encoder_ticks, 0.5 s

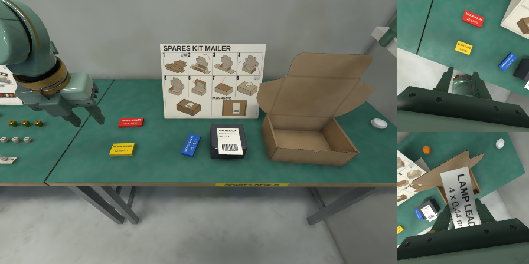R joints 142 56 -105 81 148 -131 89, 529 -410 1188, 21 -7 -98, -32 -95 0, 54. L joints 117 60 -91 122 128 -113 108, 467 267 1031, 23 5 -97, 16 -99 -1, 44. Torso joints 265. Base. Head 0 47. Camera 176 0 1300, 68 0 -73, 0 -100 0
3669,2687,852,2972,3734,559,3064,54,3378,2728,1010,3432,3502,758,3276,44,265,0,0,2048,2049,2582

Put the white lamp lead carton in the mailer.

3555,2748,940,3029,3665,635,2813,44,3313,2740,1011,3435,3416,808,3233,110,265,0,0,2048,2049,2583
